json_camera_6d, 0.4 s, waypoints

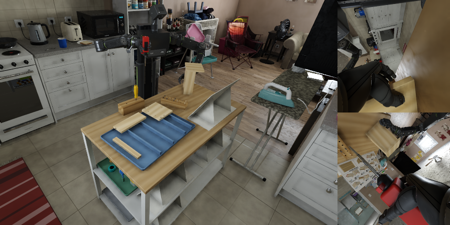R -148 -463 1399, 57 54 -62, 80 -20 56, 32, tips 13 -3 105, 21 44 100, 4 38 100, -12 40 99, -24 48 90. L 137 -277 1826, -18 89 -42, 98 15 -9, 44, tips 13 -11 104, 18 -67 105, 3 -68 105, -11 -68 102, -23 -70 92. Base. Camera 1646, 7 -82 -57
{"right": {"position": [-0.148, -0.463, 1.399], "rotation": [-0.182, 0.819, 0.544, 0.803, -0.195, 0.563], "gripper": 0.032, "thumb": [0.013, -0.003, 0.105], "index": [0.021, 0.044, 0.100], "middle": [0.004, 0.038, 0.100], "ring": [-0.012, 0.040, 0.099], "little": [-0.024, 0.048, 0.090]}, "left": {"position": [0.137, -0.277, 1.826], "rotation": [0.019, 0.430, 0.903, 0.984, 0.153, -0.094], "gripper": 0.044, "thumb": [0.013, -0.011, 0.104], "index": [0.018, -0.067, 0.105], "middle": [0.003, -0.068, 0.105], "ring": [-0.011, -0.068, 0.102], "little": [-0.023, -0.070, 0.092]}, "base": [0.000, 0.000, 0.000]}

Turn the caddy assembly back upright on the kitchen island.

{"right": {"position": [-0.148, -0.464, 1.399], "rotation": [-0.183, 0.818, 0.545, 0.802, -0.196, 0.564], "gripper": 0.017, "thumb": [0.010, 0.023, 0.108], "index": [0.016, 0.032, 0.093], "middle": [0.005, 0.031, 0.095], "ring": [-0.009, 0.032, 0.093], "little": [-0.020, 0.042, 0.087]}, "left": {"position": [0.104, -0.270, 1.812], "rotation": [0.019, 0.431, 0.902, 0.984, 0.152, -0.093], "gripper": 0.044, "thumb": [0.013, -0.011, 0.104], "index": [0.018, -0.068, 0.105], "middle": [0.004, -0.068, 0.106], "ring": [-0.011, -0.068, 0.102], "little": [-0.023, -0.071, 0.092]}, "base": [0.000, 0.000, 0.000]}
